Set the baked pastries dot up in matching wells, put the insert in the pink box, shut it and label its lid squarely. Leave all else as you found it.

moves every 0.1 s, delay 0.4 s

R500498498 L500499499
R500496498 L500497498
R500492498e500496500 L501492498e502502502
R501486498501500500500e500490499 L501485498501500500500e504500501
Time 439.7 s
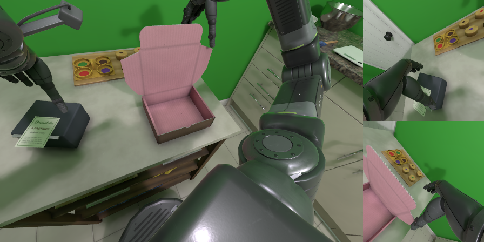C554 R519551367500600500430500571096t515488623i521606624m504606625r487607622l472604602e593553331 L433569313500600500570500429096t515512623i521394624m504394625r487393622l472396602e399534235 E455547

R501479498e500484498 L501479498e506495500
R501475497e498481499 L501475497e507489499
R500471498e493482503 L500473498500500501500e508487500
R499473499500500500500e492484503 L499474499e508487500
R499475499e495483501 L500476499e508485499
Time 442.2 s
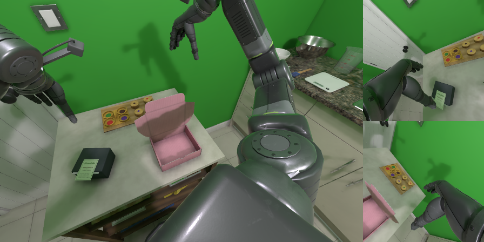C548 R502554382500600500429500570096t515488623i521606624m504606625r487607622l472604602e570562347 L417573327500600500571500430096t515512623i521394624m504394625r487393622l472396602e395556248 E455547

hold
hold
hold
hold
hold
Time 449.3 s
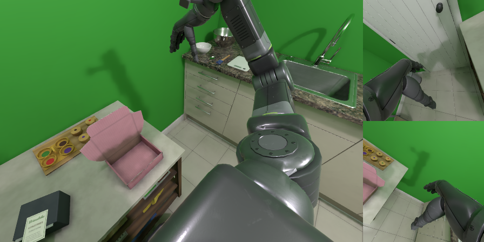C548 R502556383500600500429500570096t515488623i521606624m504606625r487607622l472604602e567563349 L353617187485599504596515476096t515512623i521394624m504394625r487393622l472396602e441607134 E455547

B501498417
B501498419
B501498422
B501498422
B501498427
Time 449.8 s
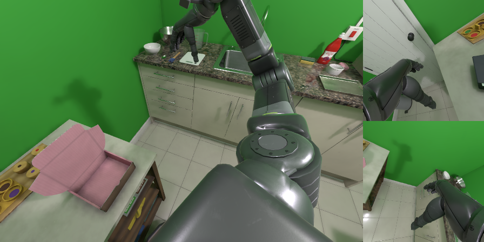C548 R502556383500600500429500570096t515488623i521606624m504606625r487607622l472604602e571563348 L353617187485599504596515476096t515512623i521394624m504394625r487393622l472396602e438607136 E455547

B501498430
B501499435
B501499440
B500499444
B500498452
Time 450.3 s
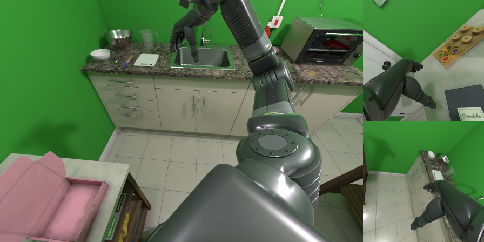C548 R502556383500600500429500570096t515488623i521606624m504606625r487607622l472604602e571563347 L353617187485599504596515476096t515512623i521394624m504394625r487393622l472396602e438607136 E455547

B501499458
B501499466
B500499472
B500499480
B500500487
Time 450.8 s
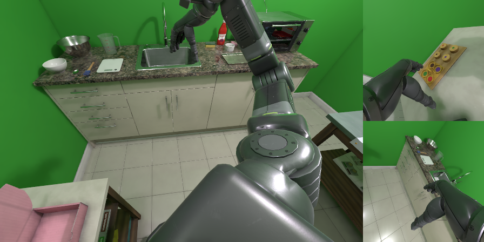C548 R502556383500600500429500570096t515488623i521606624m504606625r487607622l472604602e570563348 L353617187485599504596515476096t515512623i521394624m504394625r487393622l472396602e438607136 E455547

hold
hold
hold
hold
hold
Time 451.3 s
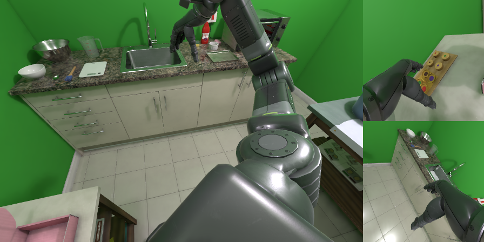C548 R502556383500600500429500570096t515488623i521606624m504606625r487607622l472604602e571563347 L353617187485599504596515476096t515512623i521394624m504394625r487393622l472396602e438607136 E455547

R499500501
R496502500500499500500
R490507499501498500500e496507501
R484513498502497500500e492512502
R479519497503495500500e489518502
R474524496504494500500e487523501
R471528494504493501500e486529499
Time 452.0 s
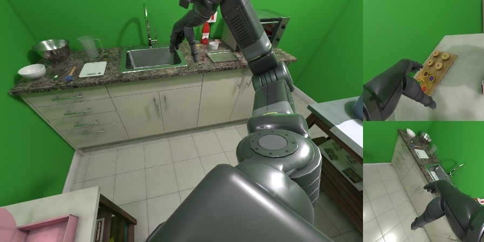C548 R501557383500600500428500570096t515488623i521606624m504606625r487607622l472604602e570564348 L353617187485599504596515476096t515512623i521394624m504394625r487393622l472396602e438608136 E455547

R469533490504493503500e485534496
R470537487504493504500e485538493
R472539485504494505500e487543488
R475540483504495506500e488548482
R480539481503496507500e491549476
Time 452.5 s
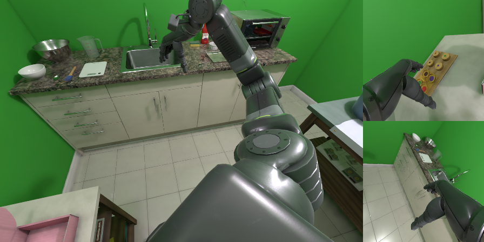C548 R489569381498600506422495562096t515488623i521606624m504606625r487607622l472604602e563577348 L353617187485599504596515476096t515512623i521394624m504394625r487393622l472396602e438608136 E455547

R486538480503498507500e495548471
R492537481502500507500e498547465
R498535482502502507500e501545460
R504530484502504507500e505539458
R510528485502506506500e507534456
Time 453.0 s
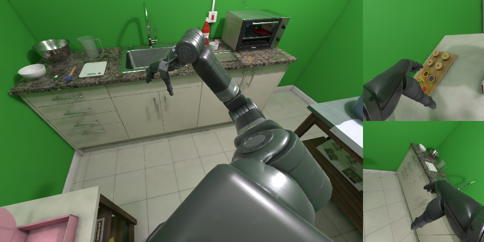C548 R477588373487598512418482554096t515488623i521606624m504606625r487607622l472604602e558601338 L353617187485599504596515476096t515512623i521394624m504394625r487393622l472396602e438608136 E455547

R514525487502507504500e508529456
R516521489502507503500e508523458
R516517492502507502500e508517463
R516515493501506501500e508513468
R514512495501505500500e507509474
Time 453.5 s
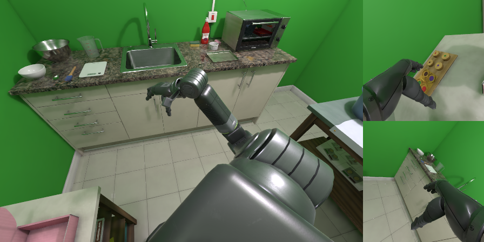C548 R478605364476595518424470558096t515488623i521606624m504606625r487607622l472604602e560620316 L353617187485599504596515476096t515512623i521394624m504394625r487393622l472396602e438608136 E455547

R510508497501504500500
R506504499
R502502501500501500500
hold
R499500501
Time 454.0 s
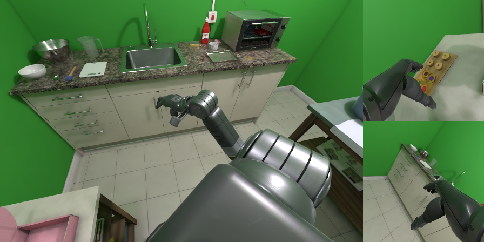C548 R486613360475594523432466565096t515488623i521606624m504606625r487607622l472604602e564626301 L353617187485599504596515476096t515512623i521394624m504394625r487393622l472396602e438608136 E455547

hold
hold
hold
hold
R500500502
hold
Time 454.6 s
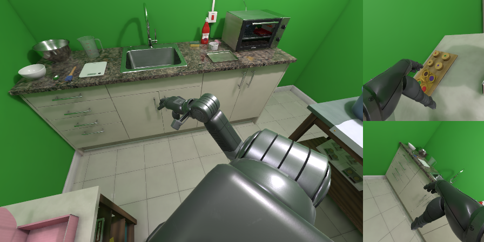C548 R487613360476594524433466566096t515488623i521606624m504606625r487607622l472604602e564627300 L353617187485599504596515476096t515512623i521394624m504394625r487393622l472396602e438608136 E455547

hold
R499500502
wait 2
R500500501 E506500
E523500
E550499
E580499
E608499
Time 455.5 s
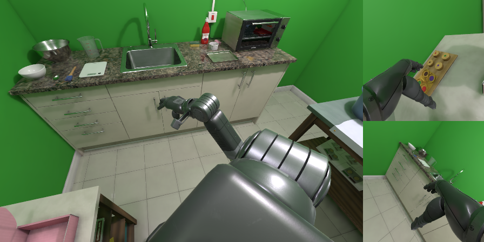C548 R487613360476594524433466566096t515488623i521606624m504606625r487607622l472604602e564627300 L353617188485599504596515476096t515512623i521394624m504394625r487393622l472396602e438608136 E455547

E633499
E650498
E660498
E662498
E657498
